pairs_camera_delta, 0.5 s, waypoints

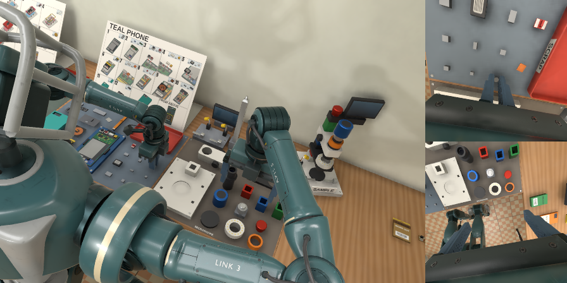R 83 107 790, -14 69 71, 91 38 -19, 110. L -199 75 1119, -14 69 71, 40 -61 68, 10. Base. Camera 1675, 14 -69 -71

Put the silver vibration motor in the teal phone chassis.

L: position x=-3 y=-11 z=-11 rotation rx=+0.0 ry=-0.1 rz=+0.0 grip=-3 | base forward=+0 left=+0 turn_left=+0.0
